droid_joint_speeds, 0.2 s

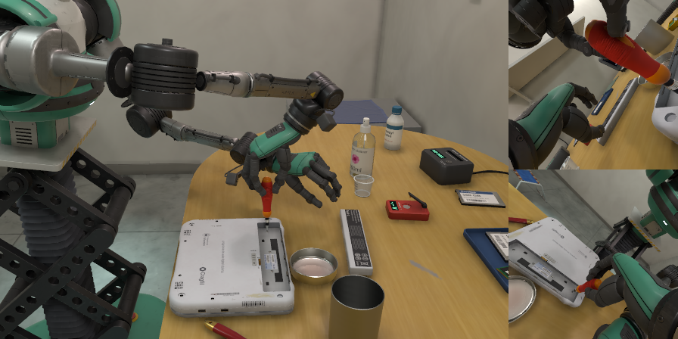R joints 96 24 -104 63 116 -108 -147, 489 -165 125, -2 0 -100, -99 -11 2, 13, tips 15 32 124, 23 58 125, 6 63 124, -10 43 56, -22 42 51. L joints 32 2 -42 75 -6 -12 8, 618 -116 70, 68 -27 -69, -45 59 -67, 44, tips 15 -17 124, 23 -76 125, 6 -76 125, -10 -40 66, -22 -39 59. Torso joints 240. Camera 439 -1012 574, 2 90 -43, 100 -3 0

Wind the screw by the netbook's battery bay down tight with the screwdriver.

[-0.15, 0.44, 0.31, 0.19, 0.39, 0.52, 1.44, 1.00, 0.000, 0.000, 0.000, 0.000, 0.000, 0.000, 0.000, 0.000, 0.000, 0.000, 0.000, 0.000, 0.000, 0.000, 0.000, 0.00, -0.01, 0.00, 0.00, -0.01, 0.00, 0.00, 0.54, 0.000, 0.000, 0.000, 0.000, 0.000, 0.000, 0.000, 0.000, 0.000, 0.000, 0.000, 0.000, 0.000, 0.000, 0.000, 0.000]
